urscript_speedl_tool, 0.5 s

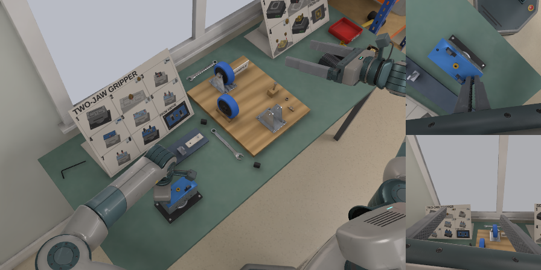R 300 697 703, -75 30 59, 66 24 72, 128. L -75 1099 440, 1 100 -1, 4 -1 -100, 7. Base. Camera 1212, 4 85 53, 100 -4 0

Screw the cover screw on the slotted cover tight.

speedl(in_tool([0.000, 0.000, 0.000, 0.00, 0.00, 0.00]), a=5) # right
rq_move(0) # right
speedl(in_tool([0.001, -0.001, 0.000, 0.01, 0.00, 2.03]), a=5) # left
rq_move(254) # left
set_base([0.000, 0.000, 0.000])
